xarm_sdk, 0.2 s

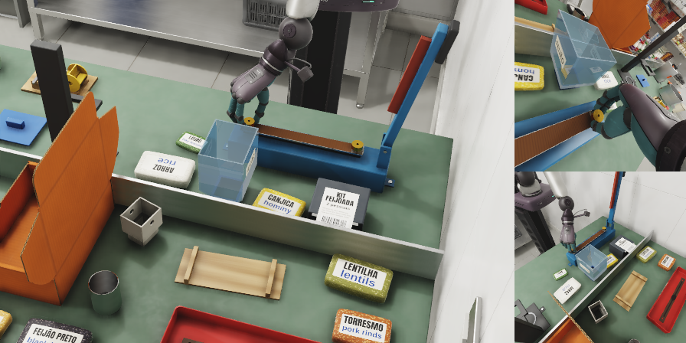R 551 -225 923, 2 -2 -100, 46 -89 3, 19, tips 15 28 125, 24 62 125, 5 62 125, -10 43 56, -22 42 51. Base. Camera 1840 -242 2055, -70 2 -71, 0 100 4
arm.set_servo_cartesian([551.2, -225.0, 923.3, 178.4, -0.6, 27.4])
arm.set_gripper_position(168)
arm.move_thumb(15.1, 28.1, 124.7)
arm.move_index(23.6, 62.1, 125.1)
arm.move_middle(5.4, 62.1, 125.3)
arm.move_ring(-9.9, 43.0, 56.1)
arm.move_little(-21.9, 41.7, 51.0)
base.move(0.0, 0.0, 0.0)

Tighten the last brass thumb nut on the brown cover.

arm.set_servo_cartesian([550.9, -222.9, 923.7, 178.8, -0.4, -8.1])
arm.set_gripper_position(34)
arm.move_thumb(17.9, 45.6, 119.8)
arm.move_index(23.1, 56.2, 123.2)
arm.move_middle(5.4, 55.5, 122.4)
arm.move_ring(-10.0, 43.2, 56.0)
arm.move_little(-21.6, 41.7, 50.9)
base.move(0.1, -0.2, 0.0)
